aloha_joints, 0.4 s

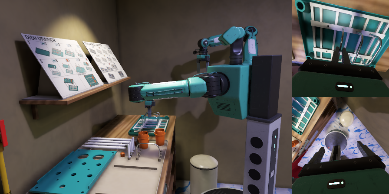R joints 162 37 -131 121 -39 79 -123, 399 -179 425, 0 0 -100, 0 -100 0, 110. L joints 83 42 -91 97 84 -86 92, 610 210 103, 0 1 -100, 59 -80 -1, 10. Torso joints 601. Base. Camera -530 1232 546, 74 -64 -19, -66 -75 -4
[1.454, 0.725, -1.583, 1.690, 1.465, -1.497, 1.605, 0.09, 2.830, 0.647, -2.294, 2.105, -0.675, 1.377, -2.150, 1.00, 0.601, 0.000, 0.000, 0.000]

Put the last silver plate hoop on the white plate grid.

[1.503, 0.801, -1.541, 1.782, 1.512, -1.566, 1.616, 0.09, 2.831, 0.646, -2.293, 2.105, -0.674, 1.377, -2.149, 1.00, 0.601, 0.000, 0.000, 0.000]
